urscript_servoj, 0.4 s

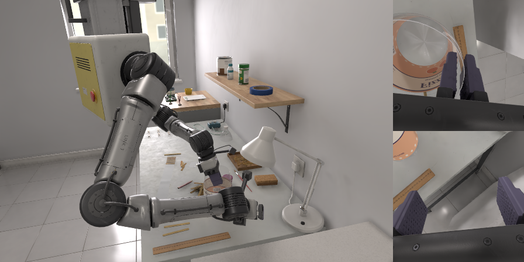R joints -47 19 38 116 78 -57 108, 204 -459 229, 64 31 -70, 53 -84 12, 94. L joints 39 -12 -95 87 29 -73 57, 258 -263 227, 14 -37 -92, -70 -69 18, 9. Torso joints 560. Base. Camera -315 -914 791, 55 75 -37, 79 -61 -4
servoj([-0.8123, 0.3251, 0.6571, 2.0269, 1.3575, -0.9900, 1.8838]) # right
rq_move(0) # right
servoj([0.6888, -0.2073, -1.6541, 1.5182, 0.4991, -1.2808, 1.0016]) # left
rq_move(230) # left
set_torso([0.560])
set_base([0.000, 0.000, 0.0000])

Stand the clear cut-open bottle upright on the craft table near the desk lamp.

servoj([-0.8123, 0.3253, 0.6571, 2.0266, 1.3584, -0.9901, 1.8833]) # right
servoj([0.6532, -0.2626, -1.6674, 1.3367, 0.4874, -1.1714, 0.9472]) # left
rq_move(234) # left
set_base([0.000, 0.000, 0.0001])
